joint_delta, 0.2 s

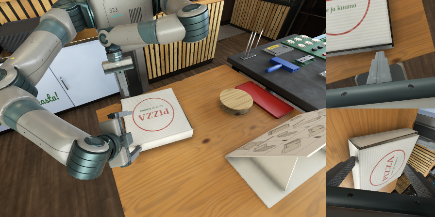R joints 80 35 -88 68 129 -99 143, 585 -188 99, -58 46 -67, -70 14 70, 128. L joints 92 -12 -100 126 -106 90 -52, 329 -137 76, 25 -3 -97, -19 -98 -1, 0. Torso joints 665. Base. Camera 952 -224 571, -63 28 -72, 46 89 -6

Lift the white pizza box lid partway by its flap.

R499501500503500501502500 L493511487484482488478500 B500500500
